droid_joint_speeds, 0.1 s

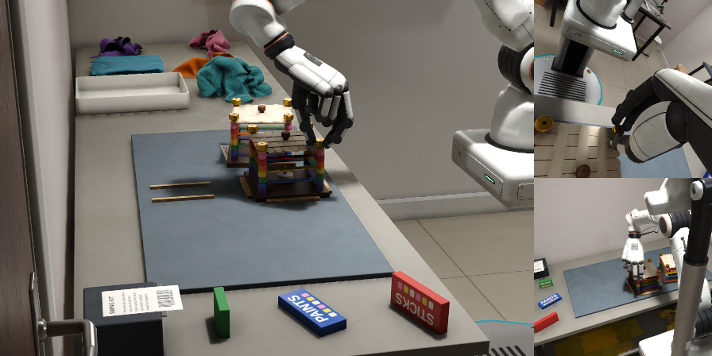R joints 1 31 86 -26 120 162, 532 31 141, 0 0 -100, -90 44 0, 15, tips 22 48 177, 34 84 178, 9 84 178, -14 61 79, -31 59 72. Torso joints 482. Base. Camera 980 1706 711, -18 -92 -36, -98 20 0

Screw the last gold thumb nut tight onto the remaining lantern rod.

[-0.25, 0.07, -0.12, -0.70, 0.33, -0.97, 0.86, -0.001, -0.022, 0.001, 0.001, 0.020, 0.000, 0.000, 0.021, 0.000, 0.000, 0.000, 0.000, 0.000, 0.000, 0.000, 0.000, 0.000, 0.000, 0.00]
